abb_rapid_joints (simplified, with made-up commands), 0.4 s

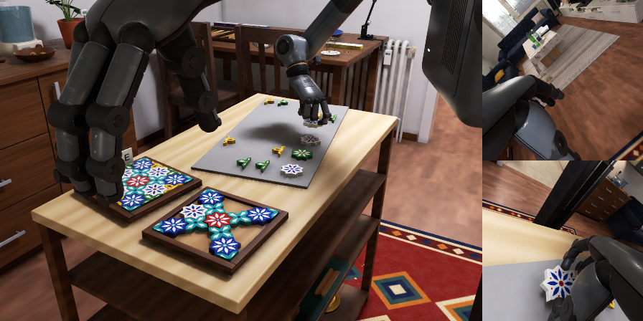R joints 59 95 -114 80 -37 71 23, 320 -479 831, 0 0 -100, -55 83 0, 26, tips 17 17 108, 27 75 109, 6 44 69, -13 40 61. L joints 68 124 -56 119 -98 85 -102, 428 443 1162, 0 1 -100, -49 -87 0, 96, tips 17 13 122, 29 -106 123, 6 -107 125, -18 -107 121. Torso joints 682. Base. Camera 315 716 1285, 16 -89 -44, -99 -17 -1
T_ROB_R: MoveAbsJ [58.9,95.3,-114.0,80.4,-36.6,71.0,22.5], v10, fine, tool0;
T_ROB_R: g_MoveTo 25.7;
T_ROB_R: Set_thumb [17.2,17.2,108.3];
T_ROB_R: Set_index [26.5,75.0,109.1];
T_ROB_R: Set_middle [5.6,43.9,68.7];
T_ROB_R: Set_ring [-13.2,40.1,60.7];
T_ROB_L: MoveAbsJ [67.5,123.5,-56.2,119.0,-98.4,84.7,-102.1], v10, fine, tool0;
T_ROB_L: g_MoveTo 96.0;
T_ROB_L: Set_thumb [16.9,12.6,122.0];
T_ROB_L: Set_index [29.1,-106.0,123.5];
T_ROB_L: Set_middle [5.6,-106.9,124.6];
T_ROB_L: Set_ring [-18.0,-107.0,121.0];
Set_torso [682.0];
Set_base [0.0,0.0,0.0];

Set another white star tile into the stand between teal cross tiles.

T_ROB_R: MoveAbsJ [65.8,90.4,-114.4,90.9,-39.2,63.9,37.5], v300, fine, tool0;
T_ROB_R: g_MoveTo 10.8;
T_ROB_R: Set_thumb [18.2,24.0,107.0];
T_ROB_R: Set_index [25.6,68.2,107.1];
T_ROB_R: Set_middle [5.6,43.9,65.7];
T_ROB_R: Set_ring [-13.2,41.1,57.7];
T_ROB_L: MoveAbsJ [67.5,123.6,-56.1,119.0,-98.4,84.7,-102.1], v10, fine, tool0;
Set_base [0.0,-0.1,0.0];
